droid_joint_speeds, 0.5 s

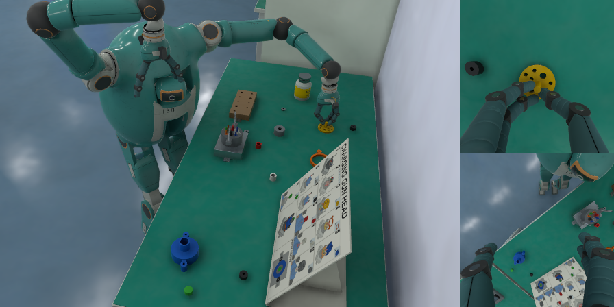R joints -7 147 55 101 -34 94 139, 322 -187 395, 0 0 -100, 0 100 0, 126, tips 0 -75 146, 12 74 147, -12 74 147. L joints 61 85 -58 82 91 -74 69, 488 509 34, 8 2 -100, -54 -84 -7, 1, tips 0 10 145, 12 -11 147, -12 -4 145. Torso joints 468. Base. Camera 1288 -791 1067, -56 53 -64, 67 74 3

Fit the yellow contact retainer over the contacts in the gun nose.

[0.00, 0.00, 0.00, 0.00, 0.00, 0.00, 0.00, 0.00, 0.000, 0.000, 0.000, 0.000, 0.000, 0.000, 0.000, 0.000, 0.000, 0.04, 0.04, 0.03, 0.02, 0.02, -0.07, 0.00, 1.00, 0.000, 0.000, 0.000, 0.000, 0.000, 0.000, 0.000, 0.000, 0.000, 0.000, 0.000, 0.000, 0.000]
